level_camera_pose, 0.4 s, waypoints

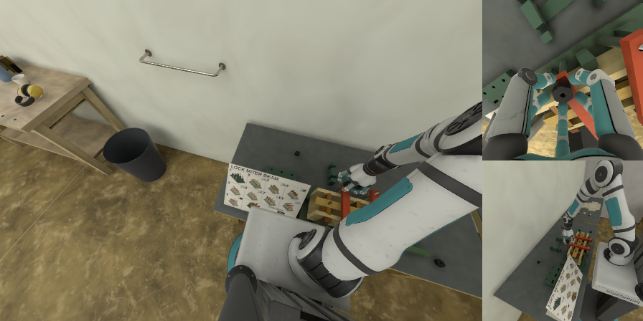R 520 740 300, -1 100 -1, -23 -1 -97, 46, tips 0 -31 147, 29 -9 147, 19 25 147, -18 25 147, -30 -10 147. Base. Camera 950, 0 86 50, 100 0 0
R630685325499600499477499403046t500500500i500500500m500500500r500500500l500500500 B500500500

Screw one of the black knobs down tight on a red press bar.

R630685325499600499559500419046t500500499i500500499
